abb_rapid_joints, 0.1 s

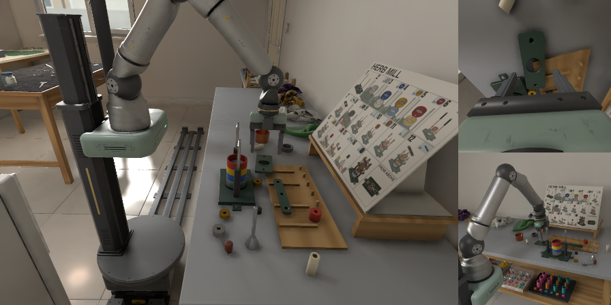R joints 24 34 12 105 -22 42 100, 534 -164 867, 1 -14 -99, 99 -15 3, 76. Torso joints 484. Base. Camera 398 -891 1240, 2 88 -47, 100 -1 3
MoveAbsJ [24.2,33.9,11.9,104.6,-21.8,41.8,100.4], vmax, fine, tool0;
g_MoveTo 75.7;
Set_torso [484.0];
Set_base [0.0,0.0,0.0];

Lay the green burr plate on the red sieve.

MoveAbsJ [24.0,34.9,11.4,104.8,-22.1,40.6,100.7], vmax, fine, tool0;
